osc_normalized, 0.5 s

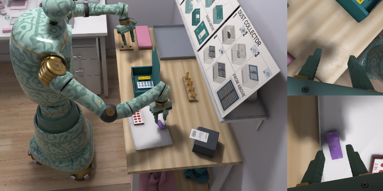R 603 -298 53, 4 -13 -99, -95 -32 0, 41. L 488 261 153, 19 -33 -93, -86 -50 0, 50. Base. Camera 323 -1259 1348, 12 66 -74, 99 -13 4

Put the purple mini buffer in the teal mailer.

[-0.015, 0.054, -0.166, -0.006, -0.003, -0.014, 0.32, 0.000, 0.000, 0.000, 0.000, 0.000, 0.000, 0.09, 0.000, 0.000, 0.000]
